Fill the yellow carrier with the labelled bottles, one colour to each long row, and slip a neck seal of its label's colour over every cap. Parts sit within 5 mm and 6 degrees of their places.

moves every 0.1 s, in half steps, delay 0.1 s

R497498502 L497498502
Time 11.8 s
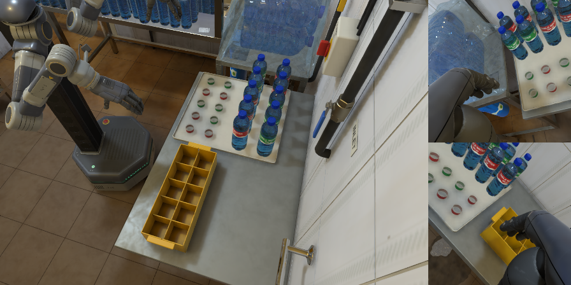C556 R425684410500600500600500499096t515488623i521606624m504606625r487607622l472604602e343685400 L452663505500600501400500501096t515512623i521394624m504394625r487393622l472396602e372666502

R497494502 L497494502
R498480501e500484500 L497482502e500482500
R499464503e501466502 L498466504e500466500
R498452504e500456500 L498454504e501456502
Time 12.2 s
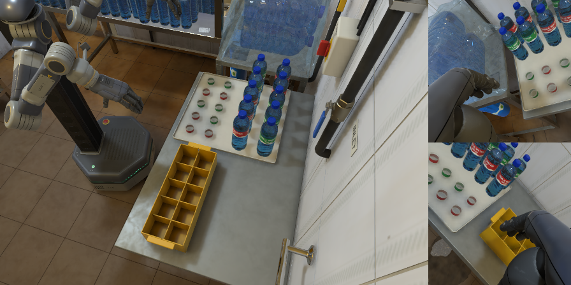C556 R425681410500600500600500499096t515488623i521606624m504606625r487607622l472604602e343684400 L452660505500600501400500501096t515512623i521394624m504394625r487393622l472396602e373664502

R498446504e502452496 L498446504e504450500
R498450504e502454496 L498448501e504452500
R498456501e502458499 L498456501e502458499
R498458501e500460500 L498458504e500460500
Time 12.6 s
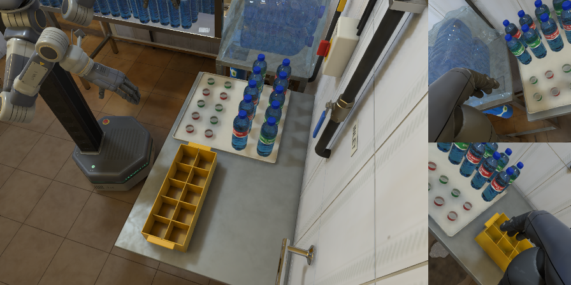C556 R425671410500600500600500499096t515488623i521606624m504606625r487607622l472604602e344673399 L452649505500600501400500501096t515512623i521394624m504394625r487393622l472396602e373654502

R498458504e500460500 L498458504e500460500
R498462504e499464503 L498462504e500462500
R497472502e497472506 L497474502e496470500
Re496486505
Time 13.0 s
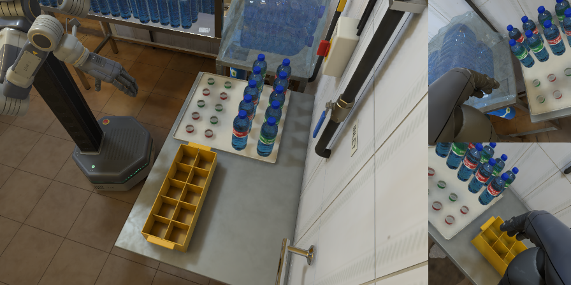C556 R425662410500600500600500499096t515488623i521606624m504606625r487607622l472604602e344664399 L453641505500600501400500501096t515512623i521394624m504394625r487393622l472396602e373645502

hold
hold
hold
hold
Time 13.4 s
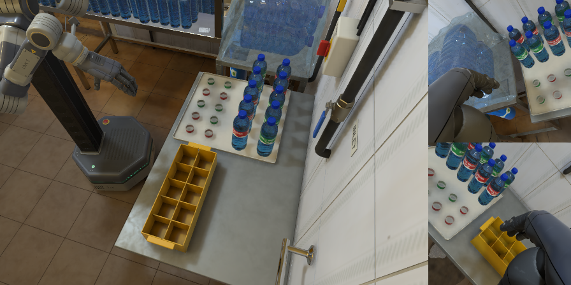C556 R425662410500600500600500499096t515488623i521606624m504606625r487607622l472604602e343663400 L452641505500600501400500501096t515512623i521394624m504394625r487393622l472396602e372643502

hold
B504495496
L498498504 B509488491
B515480485
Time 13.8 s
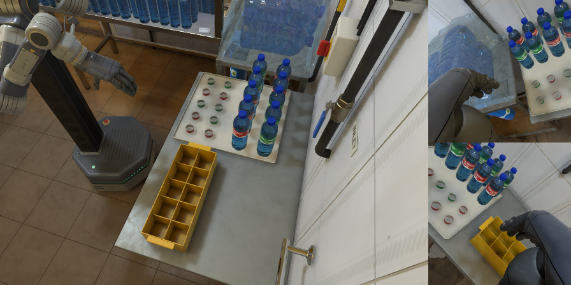C556 R424661408500600500600500498096t515488623i521606624m504606625r487607622l472604602e343663399 L453640503500600500400500502096t515512623i521394624m504394625r487393622l472396602e373643501

B521472479
B527465474
B531459470
B533454466
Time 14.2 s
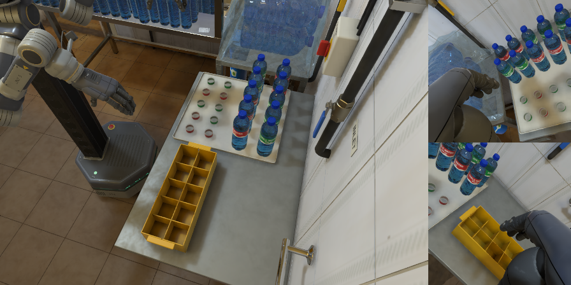C556 R427662388500600500600500491096t515488623i521606624m504606625r487607622l472604602e344663387 L462640480500600501400500509096t515512623i521394624m504394625r487393622l472396602e380643487

R497498502 B536450463
B538448461
B539447460
B538446460
